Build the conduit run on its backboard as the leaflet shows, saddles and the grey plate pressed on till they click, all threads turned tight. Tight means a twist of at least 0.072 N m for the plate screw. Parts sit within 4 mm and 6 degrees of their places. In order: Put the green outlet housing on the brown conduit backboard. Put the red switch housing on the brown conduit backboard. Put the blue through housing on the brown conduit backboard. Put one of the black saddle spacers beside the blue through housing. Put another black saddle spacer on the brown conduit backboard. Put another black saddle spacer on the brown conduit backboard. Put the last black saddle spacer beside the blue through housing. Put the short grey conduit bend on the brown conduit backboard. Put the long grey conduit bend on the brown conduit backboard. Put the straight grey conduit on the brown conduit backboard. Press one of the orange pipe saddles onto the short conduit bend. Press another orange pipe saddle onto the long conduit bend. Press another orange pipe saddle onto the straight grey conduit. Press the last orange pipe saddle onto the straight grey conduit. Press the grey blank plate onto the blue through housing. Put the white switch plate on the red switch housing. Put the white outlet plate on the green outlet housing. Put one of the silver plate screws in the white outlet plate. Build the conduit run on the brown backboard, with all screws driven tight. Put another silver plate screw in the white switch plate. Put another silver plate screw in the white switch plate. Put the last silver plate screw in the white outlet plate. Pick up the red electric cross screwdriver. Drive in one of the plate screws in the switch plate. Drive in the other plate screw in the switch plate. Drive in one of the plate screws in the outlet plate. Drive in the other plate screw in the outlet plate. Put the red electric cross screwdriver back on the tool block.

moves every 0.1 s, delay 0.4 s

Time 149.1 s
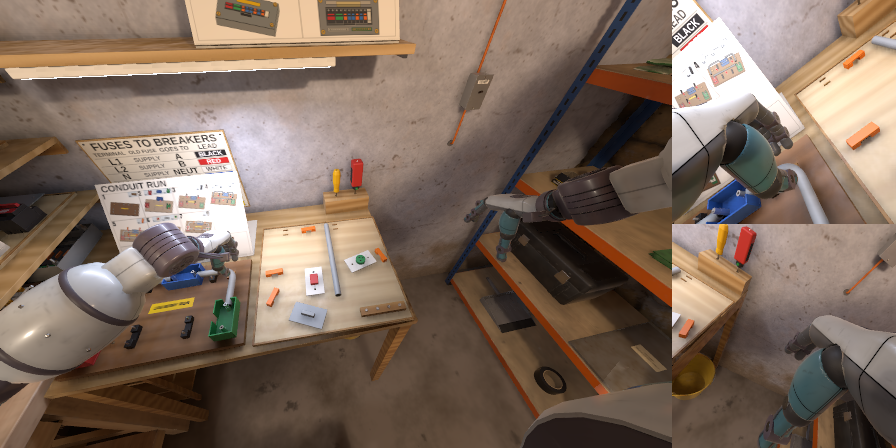C545 R602617353500600499487501599119t521486652i530630654m506630655e641473264 L417643350497600502506502400032t521468653i534416655m510416654e346605234 E492545

L533499510500520498500
L533500510500520499500
L533501510500521499500
L533501510499521499500
L533500510499520499500
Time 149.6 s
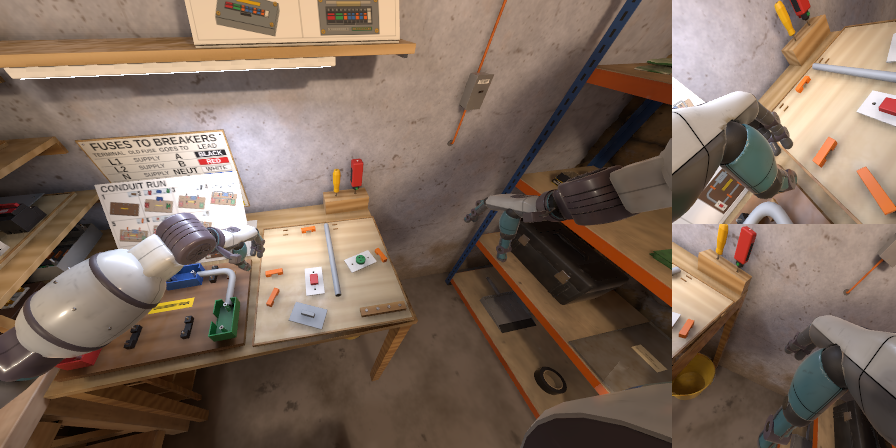C545 R602617353500600499487501599119t521486652i530630654m506630655e641473264 L434643354498600502471501404032t521468653i534416655m510416654e349607243 E492545

L533499510499520499500
L533500510500520499500
L533500510500520499500
L533500509500520500500
L532499510500520500500
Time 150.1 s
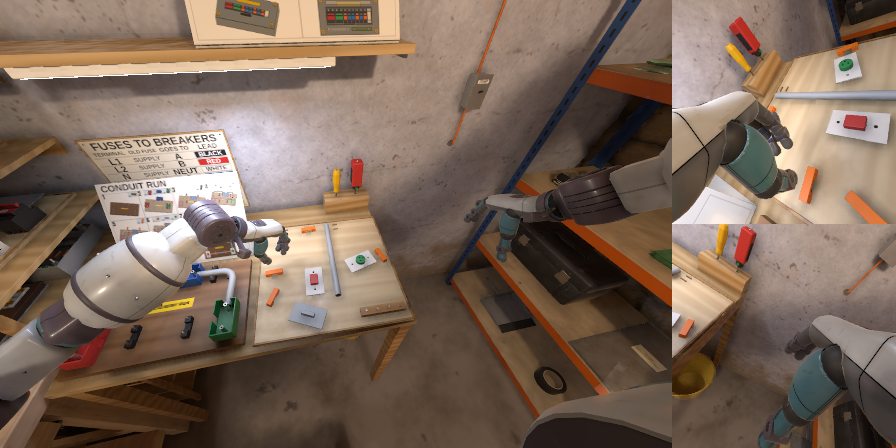C545 R602617353500600499487501599119t521486652i530630654m506630655e641473264 L451643359499600501440501420032t521468653i534416655m510416654e356609256 E492545

L533500510499520500500
L533501510499520500500
L534501510499520500500
L535502511500519500500
L540505511500518500500
